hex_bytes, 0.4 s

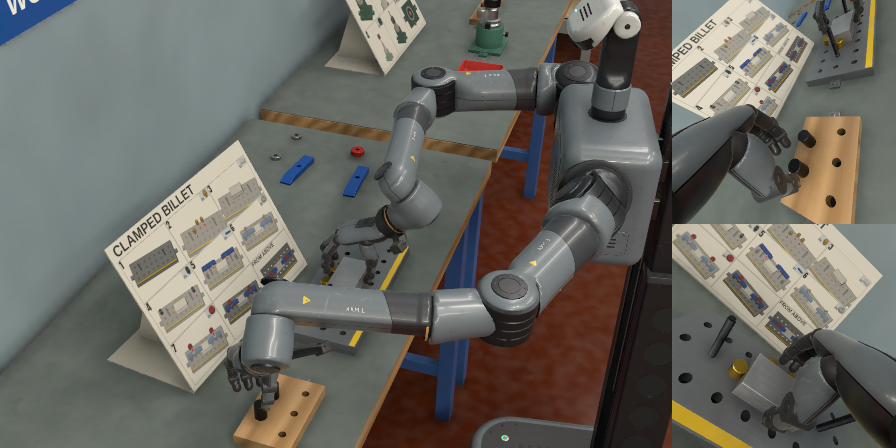R 15 1106 1465, -14 99 6, -93 -15 35, 64, tips 17 6 123, 27 87 125, 6 87 125, -16 86 121. L -133 1086 1110, -1 100 1, 40 1 -91, 37, tips 16 -20 123, 26 -73 125, 6 -73 125, -15 -74 121. Camera 2025, 0 56 83, 100 1 0

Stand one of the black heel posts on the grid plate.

8077F96CF8008007FF5828008008008008008008008008008008008008018038008008007FF9CD800800800800800800800800800800800800
